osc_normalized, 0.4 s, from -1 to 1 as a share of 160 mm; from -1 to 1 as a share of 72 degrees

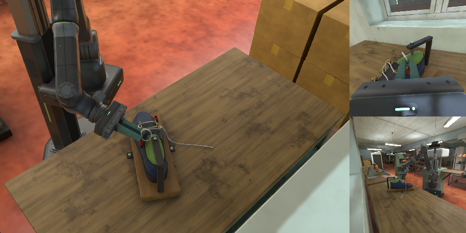R 447 -416 147, 95 -11 -28, -11 -99 0, 9. Camera 699 -1028 946, -16 66 -74, 96 27 3

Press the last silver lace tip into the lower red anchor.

[-0.023, 0.006, -0.001, -0.001, 0.005, 0.000, 0.52]
